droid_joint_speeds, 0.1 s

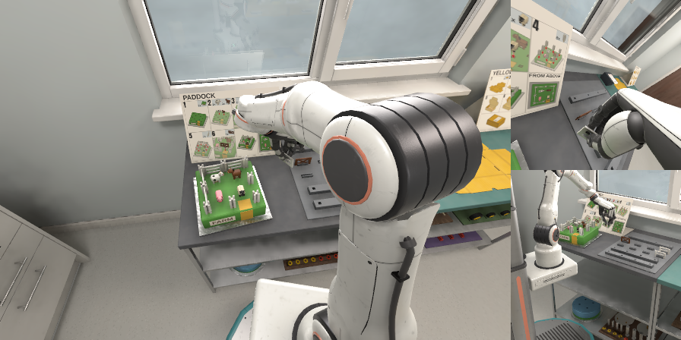R joints -29 16 107 -69 69 79, 606 139 159, -1 -12 -99, 73 -67 8, 0, tips 22 54 176, 34 74 178, 9 74 178, -14 61 80, -31 59 72. Torso joints 501. Base. Camera 18 168 744, 64 9 -76, 14 -99 0

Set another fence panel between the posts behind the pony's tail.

[-0.35, 0.35, -0.56, -0.10, 1.00, 0.09, 1.00, 0.000, 0.000, 0.000, 0.000, 0.000, 0.000, 0.000, 0.000, 0.000, 0.000, 0.000, 0.000, 0.000, 0.000, 0.000, 0.000, 0.000, 0.000, 0.00]
